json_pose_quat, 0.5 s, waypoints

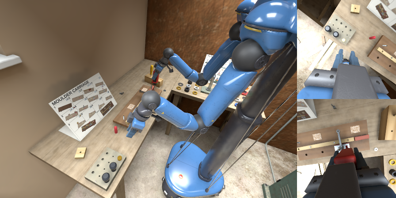R 542 -138 249, 34 1 -94, 2 -100 0, 46. L 443 444 263, 34 15 -93, 41 -91 0, 23. Base. Camera 233 811 814, 27 -73 -63, -91 -40 8
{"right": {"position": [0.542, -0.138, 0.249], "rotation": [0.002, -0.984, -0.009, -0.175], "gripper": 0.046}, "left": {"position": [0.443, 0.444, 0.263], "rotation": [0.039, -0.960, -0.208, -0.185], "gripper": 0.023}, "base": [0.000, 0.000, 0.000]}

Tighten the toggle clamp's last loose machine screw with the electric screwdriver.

{"right": {"position": [0.542, -0.138, 0.241], "rotation": [0.002, -0.984, -0.009, -0.179], "gripper": 0.036}, "left": {"position": [0.443, 0.444, 0.262]}}
